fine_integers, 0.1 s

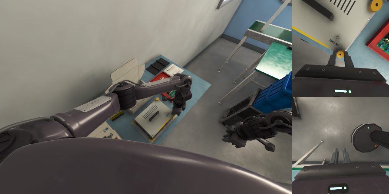R 308 -401 132, 0 1 -100, -87 49 1, 12. L 442 -127 82, -1 0 -100, 99 -13 0, 24. Base. Head 10 58. Camera 123 8 742, 52 9 -85, 17 -99 0
30801,-40132,13151,-15834,27107,125,1248,44204,-12744,8219,-23638,-20659,77,2382,0,0,0,1730,10110

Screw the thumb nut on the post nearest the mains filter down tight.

30806,-40145,13150,-15834,27112,112,1248,44299,-12680,8225,-27785,-14558,72,1902,12,-7,3,1715,10109
